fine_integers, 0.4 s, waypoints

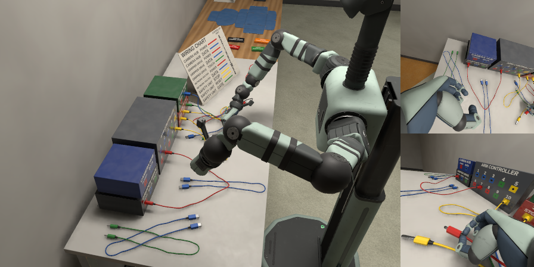R 464 -183 839, -29 49 -82, 85 52 0, 0, tips 15 26 91, 16 40 91, 5 37 54, -9 35 48. L 477 314 1152, -11 -84 -53, -64 -35 69, 15, tips 14 -20 90, 14 -58 92, 5 -36 62, -8 -34 55. Base. Camera 330 1032 1867, 17 -74 -65, -98 -22 -1
46390,-18306,83864,-12660,-22526,-4028,29,1487,2575,9100,1644,4011,9133,536,3715,5427,-855,3468,4834,47741,31444,115175,19883,-7930,2892,1452,1417,-2019,9027,1402,-5812,9200,520,-3649,6242,-804,-3383,5541,0,0,0

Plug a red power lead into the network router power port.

46638,-18016,84141,-12957,-22360,-4096,0,1511,3530,8576,1858,3035,8350,534,3715,5299,-854,3528,4705,47776,31453,115156,19885,-7928,2889,1492,1420,-2015,9020,1385,-5799,9200,519,-3667,6192,-815,-3331,5518,-4,-3,-2
